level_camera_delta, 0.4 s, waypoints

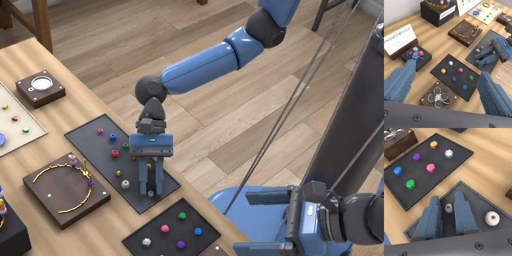R 14 841 609, 8 58 -81, -99 0 -10, 23. L 175 638 410, -82 53 23, 27 0 96, 94. Base. Camera 861, 9 72 69, 99 -12 0

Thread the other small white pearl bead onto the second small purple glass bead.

R500500500500501500485 L500500500 B500500500
